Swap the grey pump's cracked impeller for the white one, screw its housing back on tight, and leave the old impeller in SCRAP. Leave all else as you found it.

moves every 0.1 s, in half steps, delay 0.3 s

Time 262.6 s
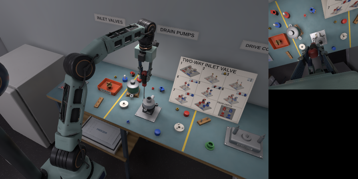C542 R512655444500600501590500457031e448595384

R498500499502390501500
R498500499500388500500
R498500499500390500500
R497500496500388500500
R499500497500388500500
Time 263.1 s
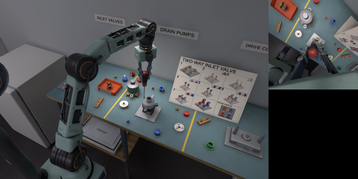C542 R512655444499600501586500551031e451594381

R499498497500390500500
R501498498500388500500
R499500497500392500500
R499500497500388500500
R502500496500388500500
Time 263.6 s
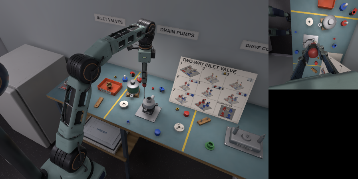C542 R511656444500600499499501600031e454594378

R503500499500388500500
R503500499500390500500
R503500499500390500500
R503500499500390500500
R502500501500388500500
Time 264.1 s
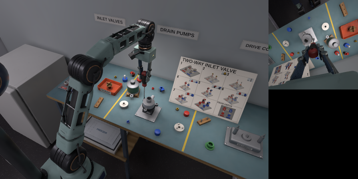C542 R512656443501600499414501551031e456593376

R502498501500388500500
R502498501500390500500
R502500501500388500500
R501500503500388500500
R501500503500388500500
